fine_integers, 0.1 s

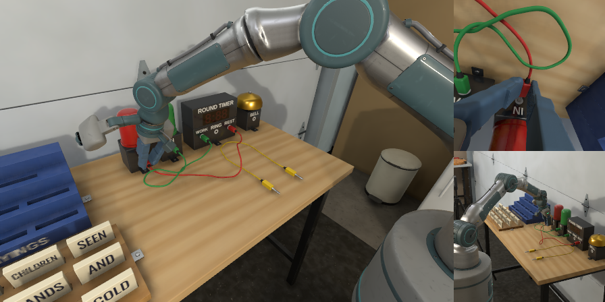R 547 593 59, 26 23 -94, -39 91 12, 13. Base. Camera -51 550 471, 79 -28 -55, -31 -95 4
54735,59328,5904,-5350,27747,2607,1338,0,0,0

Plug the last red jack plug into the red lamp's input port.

55815,59700,5966,-5349,27717,2620,0,15,7,0
